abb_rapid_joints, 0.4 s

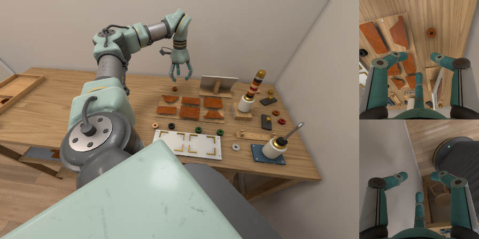R joints 107 127 -93 141 -136 132 56, 124 -489 115, 0 0 -100, 0 100 0, 56, tips 0 -36 147, 31 18 147, -31 18 147. L joints 95 72 -91 78 -127 115 32, 459 559 132, 0 0 -100, 42 91 -1, 55, tips 0 36 146, 31 -18 147, -31 -18 146. Torso joints 364. Base. Head 52 51. Camera 69 61 544, 39 50 -77, 79 -61 0
T_ROB_R: MoveAbsJ [106.9,126.7,-92.8,140.6,-136.4,132.0,56.1], vmax, fine, tool0;
T_ROB_R: g_MoveTo 55.9;
T_ROB_R: Set_thumb [0.0,-36.0,146.5];
T_ROB_R: Set_index [31.2,17.9,146.6];
T_ROB_R: Set_middle [-31.2,17.9,146.6];
T_ROB_L: MoveAbsJ [94.9,72.4,-90.9,77.8,-127.5,115.4,32.0], vmax, fine, tool0;
T_ROB_L: g_MoveTo 55.4;
T_ROB_L: Set_thumb [0.0,35.6,146.1];
T_ROB_L: Set_index [31.3,-17.8,146.9];
T_ROB_L: Set_middle [-30.7,-17.8,146.4];
Set_torso [364.2];
Set_base [0.0,0.0,0.0];
Set_head [52.1,50.7];

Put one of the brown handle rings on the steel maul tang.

T_ROB_R: g_MoveTo 55.5;
T_ROB_R: Set_thumb [0.0,-35.6,146.7];
T_ROB_R: Set_index [31.6,17.6,146.8];
T_ROB_R: Set_middle [-31.6,17.6,146.7];
T_ROB_L: MoveAbsJ [84.2,69.3,-89.6,60.6,-120.9,101.7,24.5], vmax, fine, tool0;
T_ROB_L: g_MoveTo 55.2;
T_ROB_L: Set_thumb [0.0,36.5,146.1];
T_ROB_L: Set_index [31.4,-17.6,146.8];
T_ROB_L: Set_middle [-30.2,-18.2,146.3];
Set_base [0.0,0.1,0.0];
